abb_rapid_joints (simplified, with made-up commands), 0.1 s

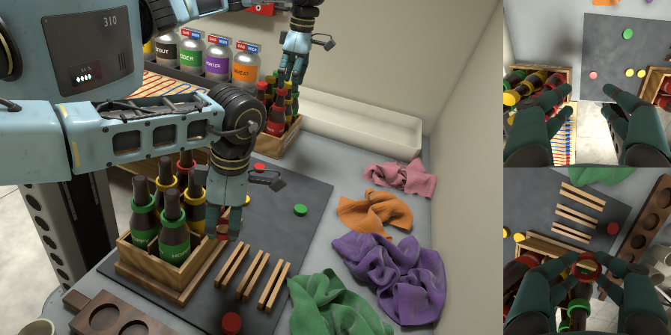R joints 92 34 -95 95 91 -86 130, 486 -110 196, 0 -1 -100, 37 -93 1, 21, tips 19 -19 130, 19 18 131, -19 19 131, -19 -20 131. L joints 119 74 -105 108 -79 100 -53, 430 350 311, 0 0 -100, 6 -100 0, 42, tips 19 29 131, 19 -29 132, -19 -29 131, -19 29 131. Torso joints 743. Base. Camera 651 -456 608, -28 76 -59, 90 42 11
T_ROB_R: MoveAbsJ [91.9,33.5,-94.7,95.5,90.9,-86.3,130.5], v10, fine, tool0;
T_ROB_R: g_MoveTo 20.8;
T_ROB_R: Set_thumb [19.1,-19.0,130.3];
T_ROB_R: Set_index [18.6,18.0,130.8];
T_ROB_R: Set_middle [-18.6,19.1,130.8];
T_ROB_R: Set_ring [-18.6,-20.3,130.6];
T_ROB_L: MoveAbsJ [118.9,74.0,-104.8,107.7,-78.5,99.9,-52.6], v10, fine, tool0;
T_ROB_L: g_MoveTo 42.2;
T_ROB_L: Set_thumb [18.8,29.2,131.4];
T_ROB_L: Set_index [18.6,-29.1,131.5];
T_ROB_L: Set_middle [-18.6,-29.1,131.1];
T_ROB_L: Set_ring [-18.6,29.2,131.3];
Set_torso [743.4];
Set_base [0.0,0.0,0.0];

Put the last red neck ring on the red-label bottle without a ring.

T_ROB_R: MoveAbsJ [94.4,26.2,-91.7,94.9,93.7,-90.1,124.7], v300, fine, tool0;
T_ROB_R: g_MoveTo 5.9;
T_ROB_R: Set_thumb [18.8,-9.5,127.3];
T_ROB_R: Set_index [18.6,1.6,124.4];
T_ROB_R: Set_middle [-18.6,4.1,125.4];
T_ROB_R: Set_ring [-18.6,-4.7,125.1];
T_ROB_L: MoveAbsJ [118.9,74.1,-104.8,107.8,-78.5,99.9,-52.6], v10, fine, tool0;
T_ROB_L: g_MoveTo 41.8;
T_ROB_L: Set_thumb [18.8,29.4,131.4];
T_ROB_L: Set_index [18.6,-29.1,131.6];
T_ROB_L: Set_middle [-18.6,-28.9,131.1];
T_ROB_L: Set_ring [-18.6,30.2,131.3];
Set_base [-0.1,-0.1,0.0];
